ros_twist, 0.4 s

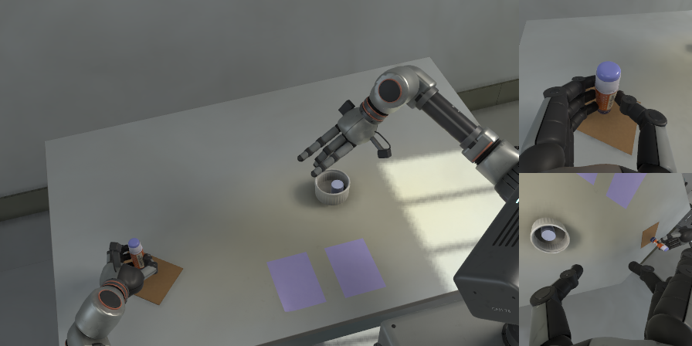R 690 46 919, 10 57 -82, -53 72 44, 69, tips 0 -44 145, 23 102 129, 0 43 146, -23 98 133. L 647 520 782, 81 -33 -48, -38 -93 -1, 23, tips 0 21 145, 23 -18 146, 0 -20 146, -23 -17 146. Camera -269 416 2005, 66 -14 -74, -26 -96 -5

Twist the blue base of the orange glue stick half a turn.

right_twist: {linear: {x: 0.000, y: 0.000, z: 0.000}, angular: {x: 0.00, y: 0.00, z: 0.00}}
right_gripper: {position: 0.070}
right_thumb: {thumb_x: 0.000, thumb_y: 0.000, thumb_z: 0.000}
right_index: {index_x: 0.000, index_y: 0.000, index_z: 0.000}
right_middle: {middle_x: 0.000, middle_y: 0.000, middle_z: 0.000}
right_ring: {ring_x: 0.000, ring_y: 0.000, ring_z: 0.000}
left_twist: {linear: {x: -0.001, y: 0.001, z: -0.017}, angular: {x: -0.01, y: -0.02, z: 0.02}}
left_gripper: {position: 0.009}
left_thumb: {thumb_x: 0.000, thumb_y: 0.000, thumb_z: 0.000}
left_index: {index_x: 0.000, index_y: 0.000, index_z: 0.000}
left_middle: {middle_x: 0.000, middle_y: 0.000, middle_z: 0.000}
left_ring: {ring_x: 0.000, ring_y: 0.000, ring_z: 0.000}
